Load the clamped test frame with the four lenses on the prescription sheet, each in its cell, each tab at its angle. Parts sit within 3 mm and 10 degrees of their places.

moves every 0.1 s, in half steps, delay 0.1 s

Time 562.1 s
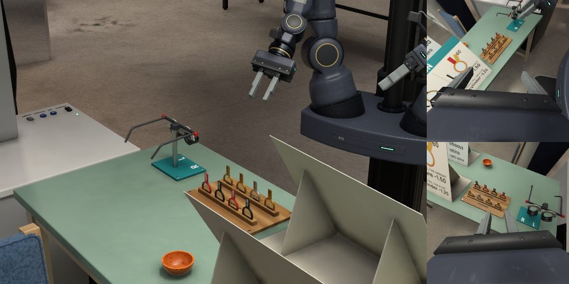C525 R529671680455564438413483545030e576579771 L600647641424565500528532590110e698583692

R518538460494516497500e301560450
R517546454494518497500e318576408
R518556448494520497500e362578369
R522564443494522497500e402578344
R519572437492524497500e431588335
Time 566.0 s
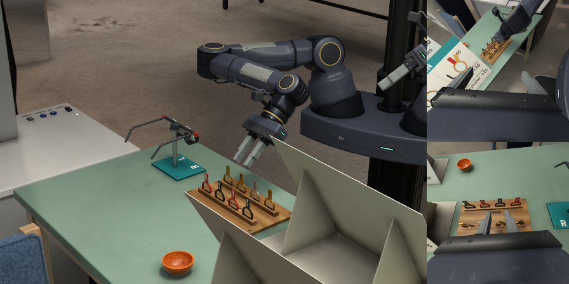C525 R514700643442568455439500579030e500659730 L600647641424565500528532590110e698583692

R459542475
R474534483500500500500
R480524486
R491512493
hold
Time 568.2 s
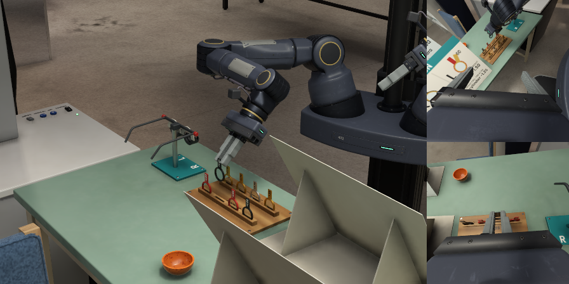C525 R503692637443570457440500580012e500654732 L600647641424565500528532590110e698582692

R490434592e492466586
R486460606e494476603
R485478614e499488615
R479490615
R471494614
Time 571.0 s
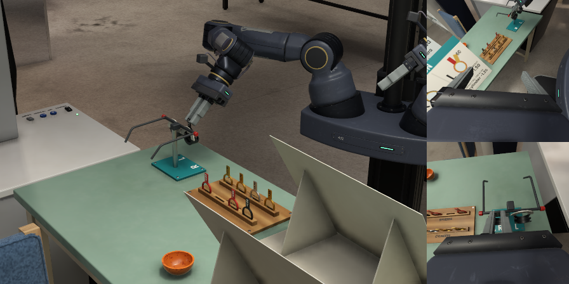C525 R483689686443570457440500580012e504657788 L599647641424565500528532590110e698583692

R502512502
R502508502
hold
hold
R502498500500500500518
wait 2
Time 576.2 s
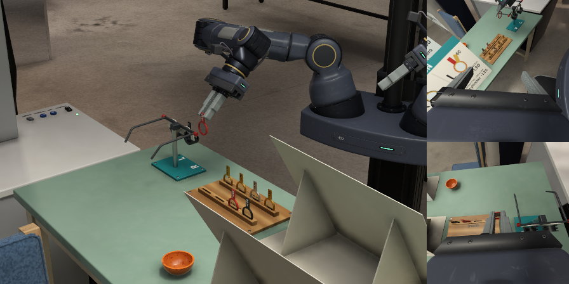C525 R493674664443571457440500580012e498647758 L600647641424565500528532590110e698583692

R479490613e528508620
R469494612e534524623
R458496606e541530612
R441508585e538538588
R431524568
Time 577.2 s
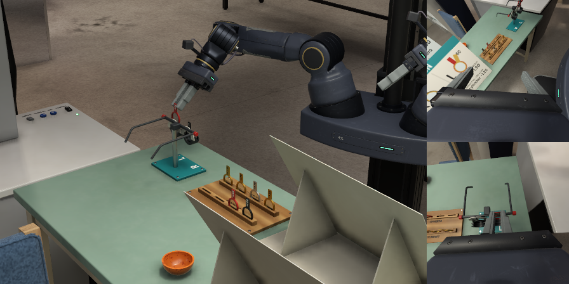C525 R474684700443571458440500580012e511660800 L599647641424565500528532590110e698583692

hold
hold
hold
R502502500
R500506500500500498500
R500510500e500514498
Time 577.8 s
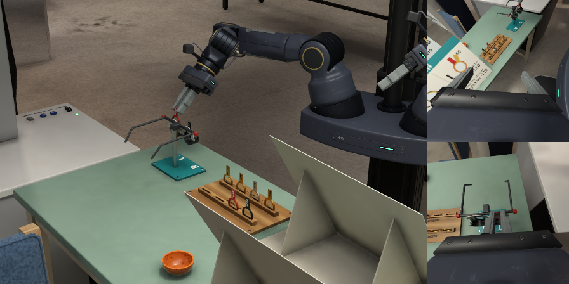C525 R474686700443571458440500580012e511662800 L599647641424565500528532590110e698583692

R502514500 Le500502500
R502516500
R502516500
R502510500
R502512502
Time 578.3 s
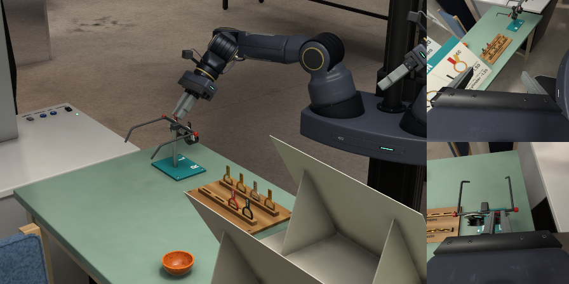C525 R474690699444571458440500580012e511666800 L599647641424565500528532590110e698583692

hold
hold
hold
R502500500502500500518
hold
hold
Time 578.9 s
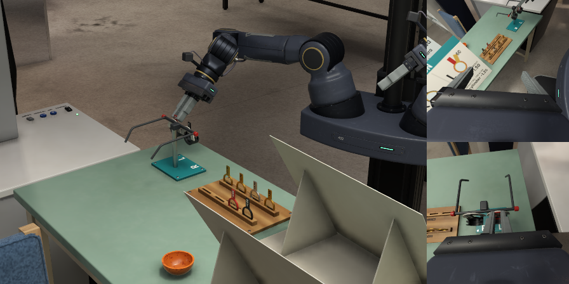C525 R474691699444571458440500580012e511667800 L599647641424565500528532590110e698583692

hold
hold
hold
R504494502
R515482510
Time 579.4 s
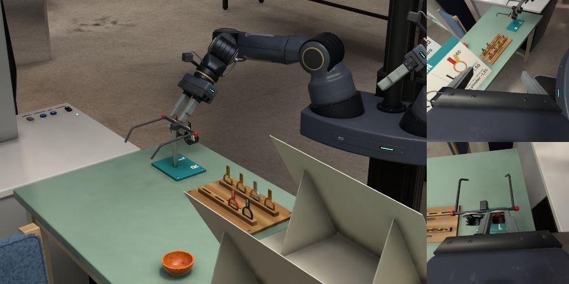C525 R474692699444572458440500580030e511666800 L599647641424565500528532590110e698583692

R530468517
R550462510
R566464494
R575482467e473476461
R578502443e456482431 Le500500500
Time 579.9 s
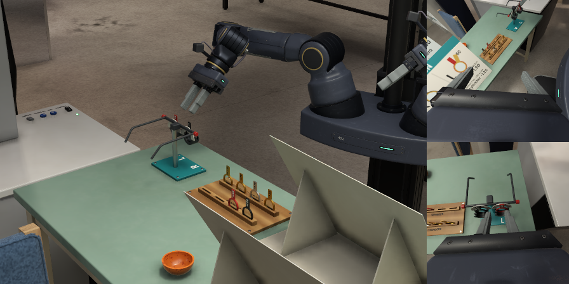C525 R483685701444571458440500580030e512661801 L599647642424565500528532590110e698583692

R576518429502500498500e449484403
R574524425e449488391
R572524425502500498500e456494380
R570528424502498498500
R564534422
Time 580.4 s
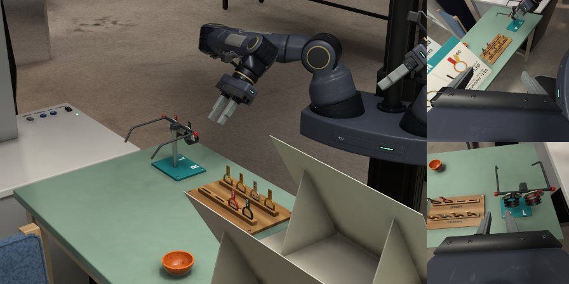C525 R502689684445572459440500580030e500657777 L599647641424565500528532590110e698583692

R555540421e484518377
R537550423502500498500
R518558427
R494558444
R478552462
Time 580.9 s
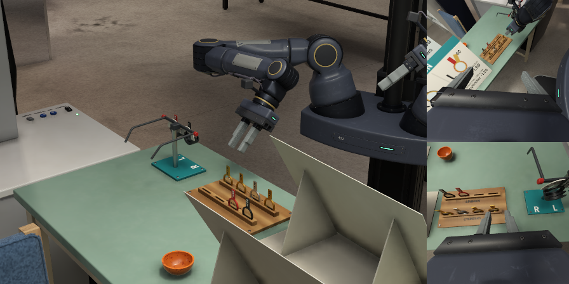C525 R514701664446574460440499580030e497662748 L600647641424565500528532590110e698583692

R473538479
R479528488
R489512495
hold
hold
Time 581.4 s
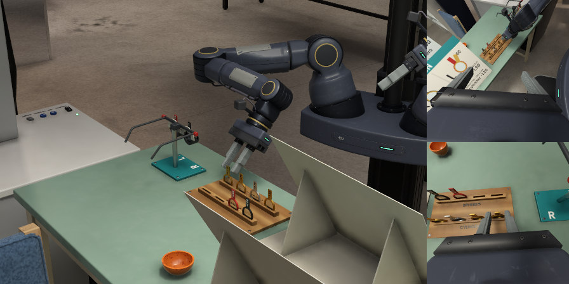C525 R509710657446574460440499580030e497667746 L600647641424565500528532590110e698583692

R500498502500500500470
hold
hold
hold
hold
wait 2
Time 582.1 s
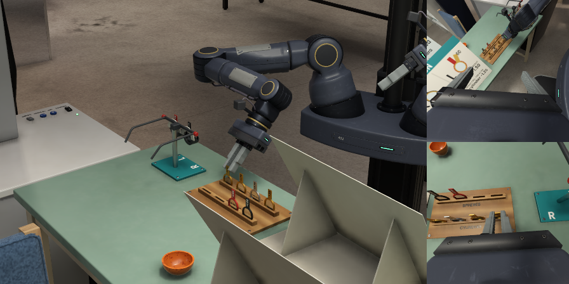C525 R509710657446574460440499580012e497667746 L600647641424565500528532590110e698583692

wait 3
R502480500e500498498
R502456500
R502432502
R500416504502500504500
R499404508511500509500e504434481
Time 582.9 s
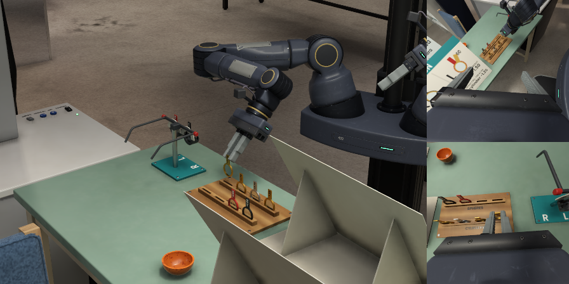C525 R509700657446574460440499580012e497663746 L599647641424565500528532590110e698583692

R496394517520500514500e508414481
R488404538524500517500e517384504
R481428561529500521500e526368531
R469458578531500523500e526400547
R455480586531502523500
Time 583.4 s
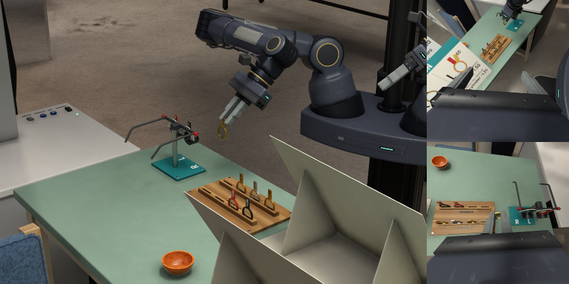C525 R505678667435571474441474577012e500638746 L600647641424565500528532590110e698583692

R437498580528502519500
R425506569524502517500
R435524552517500512500e501504544
R457540533509500507500
R480542514
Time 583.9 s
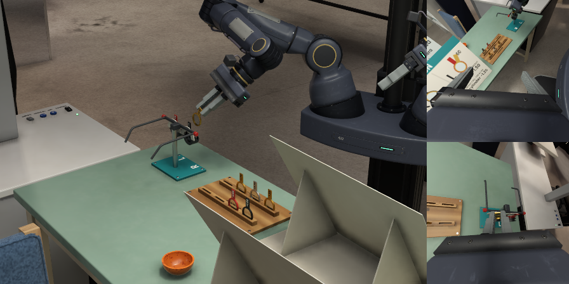C525 R489681684425565489447451569012e504628760 L600647641424565500528532590110e698583692

R494532505
R502518502
hold
hold
R502500502
R502504502500500502500
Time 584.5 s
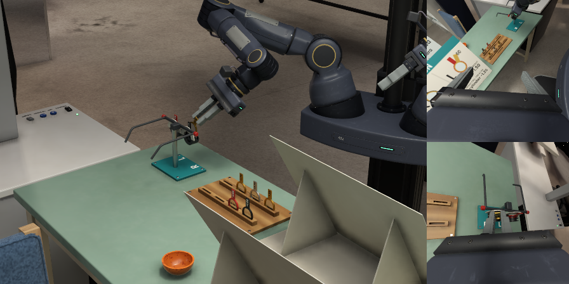C525 R488687685424564489448450569012e502632761 L599647641424565500528532590110e698583692

R502510502
R502514502
R502514502
R502516500
R502514500
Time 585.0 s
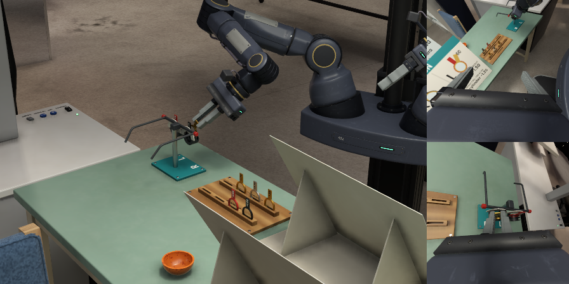C525 R488689685424564489448450569012e502634761 L599647641424565500528532590110e698583692

R502512502
R502506502
hold
hold
R502500500500500498518
hold
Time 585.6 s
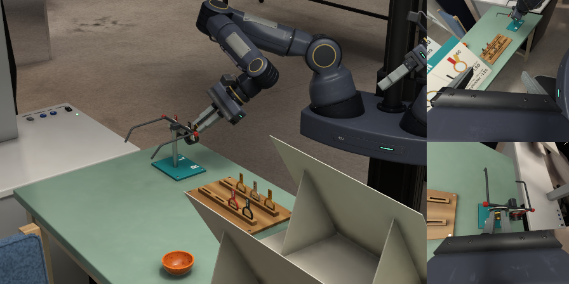C525 R488692685424564489448449569012e501635760 L599647641424565500528532590110e698583692

R502498500500500500500
hold
R504496502
R519484504e500498500
R539470504
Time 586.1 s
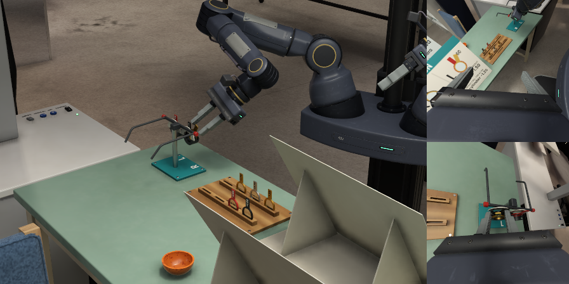C525 R488692685424564490448450569030e501635760 L599647641424565500528532590110e698583692

R560464493496500498500e511466473
R574468475493500495500e517452452
R581482450489500493500e518452427
R581498432485500490500e510482414
R578512423481500488500e510498408
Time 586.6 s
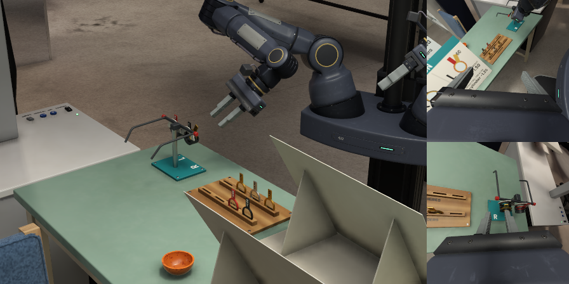C525 R503685680426565486447454571030e504627750 L600647641424565500528532590110e698583692

R577518417478498486500e516504408
R573520415478498486500e512516414
R575520413478498486500e510534414
R573522415478500486500e511542416
R571522415478500486500e517542420
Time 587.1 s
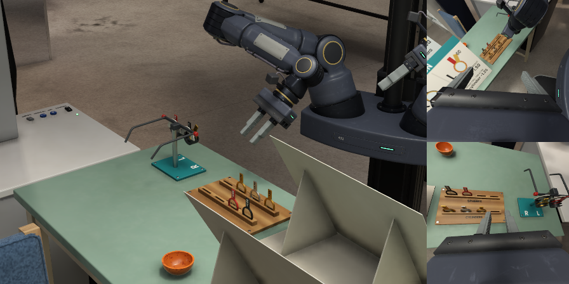C525 R523690658434570473442475578030e507630727 L600647641424565500528532590110e698583692

R566526412478498486500e521544423
R556530413481498488500e524544431
R540542413483498490500e521550439
R519552419485498492500
R493556436489500495500
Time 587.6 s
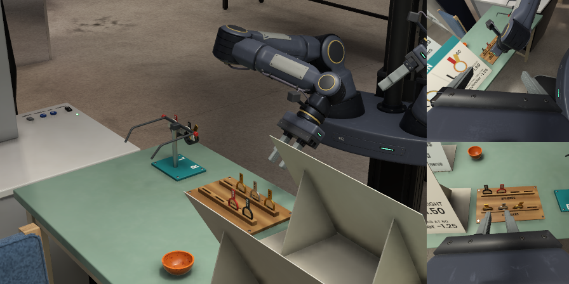C525 R539698636442571461440495580030e513641707 L600647641424565500528532590110e698583692

R473552459
R469538475
R476526485
R487512495
hold
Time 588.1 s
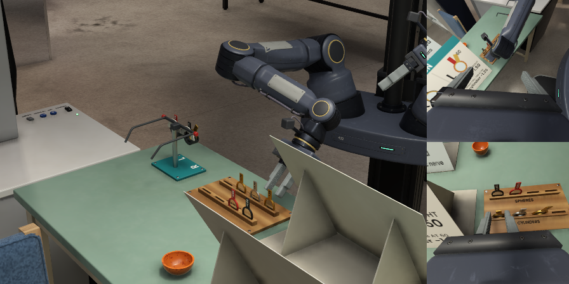C525 R535710624443571458440500580030e514650703 L600647641424565500528532590110e698583692

R498498502
hold
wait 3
R498498502
hold
hold
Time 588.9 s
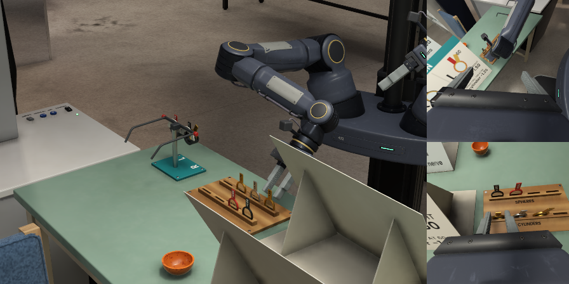C525 R534711624443571458440500580030e514650703 L600647641424565500528532590110e698583692

hold
R502498502500500500470
hold
hold
hold
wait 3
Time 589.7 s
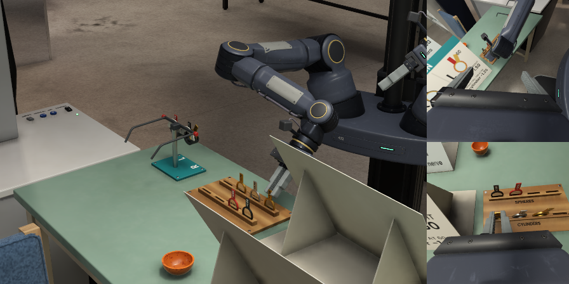C525 R534711624443571458440500580012e514650703 L600647641424565500528532590110e698583692

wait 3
R500480502
R500456502
R498432504
R497418510498500498500e493462523
R487406524496500496500
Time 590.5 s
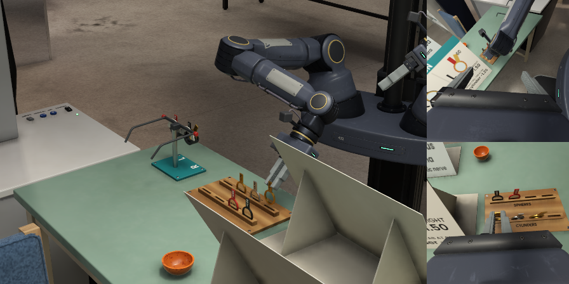C525 R533703624443571458440500580012e514645705 L600647641424565500528532590110e698583692

R473408543493500495500
R463424563489500493500
R453440578489500491500
R447462585489500491500e462482623
R444472591487500491500e467492637
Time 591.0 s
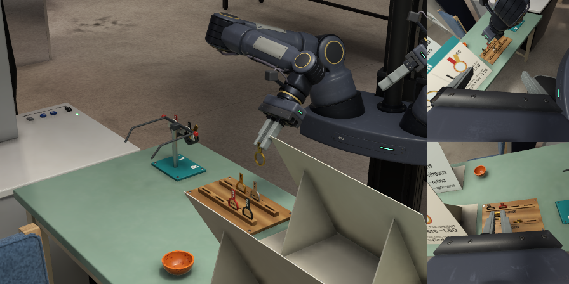C525 R526682636447571453440509580012e507634724 L600647641424565500528532590110e698583692

R444484591487500489500e476502644
R442490593485500490500e488508654
R442494593485500490500e501518653
R441496595485502490500e514526655
R441496595487502489500e526536652
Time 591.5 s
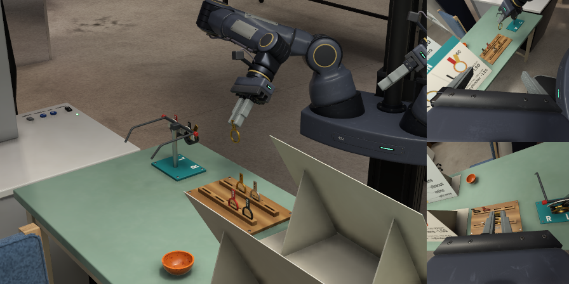C525 R511678660454569444441524577012e501634762 L600647641424565500528532590110e698583692

R440498593487500489500e539544647
R438498594485500490500e552550637
R438498594485500490500e561554628
R438498590487500491500e563554608
R433498584489502493500e558554586
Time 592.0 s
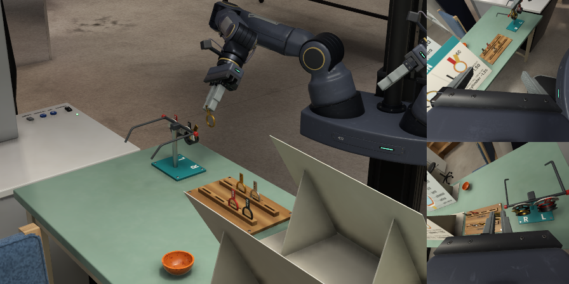C525 R494677684461565435445540573012e512646799 L599647641424565500528532590110e698583692

R426500577489502493500
R423506569491500493500
R439524549
R459540531498500498500
R480542514
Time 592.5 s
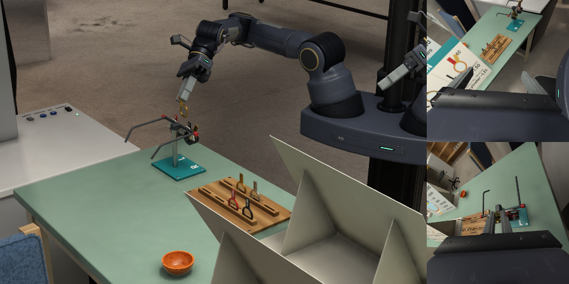C525 R476679702465562430448549570012e523659815 L599647642424565500528532590110e698583692

R494534505
R502518500
hold
hold
hold
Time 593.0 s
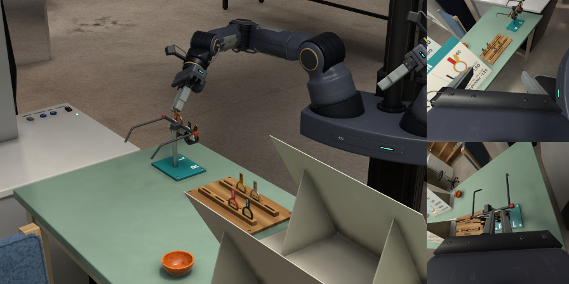C525 R473687704465562430448549570012e524663816 L599647642424565500528532590110e698583692

hold
hold
R504498500
hold
hold
R502498500
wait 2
R502502498498500500500
R502506498
R502512500e502518502
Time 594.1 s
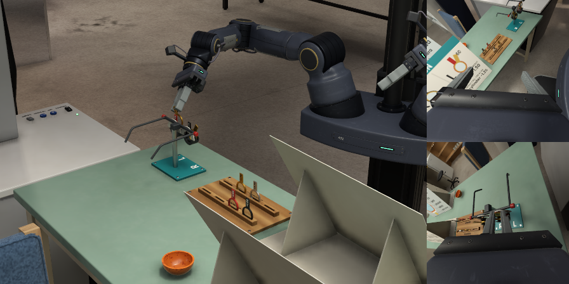C525 R473687704465562430448550569012e524663816 L599647642424565500528532590110e698583692

R502514500
R502514500
R502514500
R502518500
R502514500
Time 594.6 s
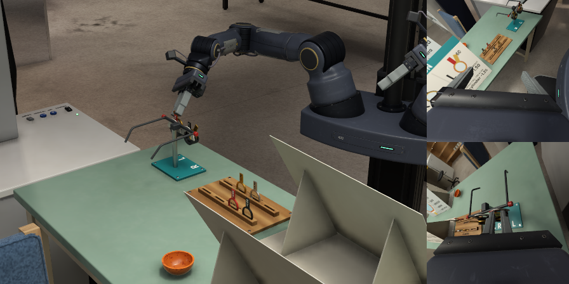C525 R473691704465561429448550569012e524667816 L599647642424565500528532590110e698582692

R502506500
hold
hold
R502500500500500500518
hold
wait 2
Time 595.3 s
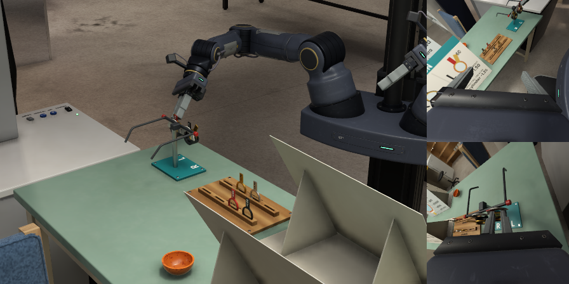C525 R473693704464561429448550569012e525668816 L599647642424565500528532590110e698583692

hold
R502498500
R507490507
R515478522
R525466539
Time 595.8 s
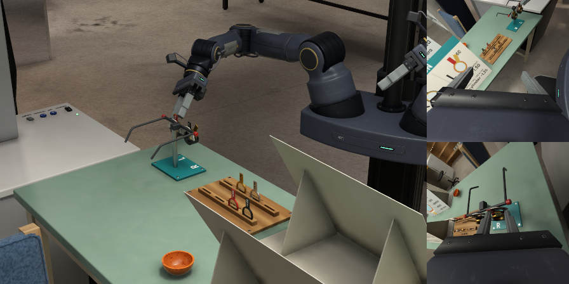C525 R474692704465561429448550569030e525667816 L599647641424565500528532590110e698583692

R534456552e549484537
R543454557e559490542
R548462553e561494539
R545472545
R538478534
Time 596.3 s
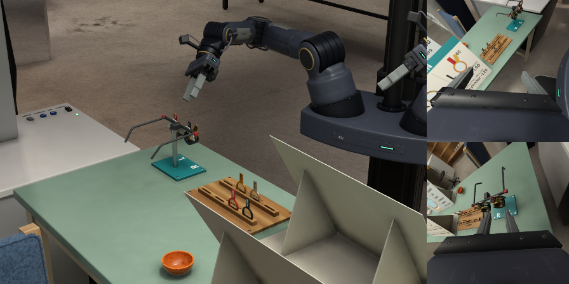C525 R483682718464561429448550569030e538664826 L600647642424565500528532590110e697582692

R525486521
R513494509
hold
hold
R500498500
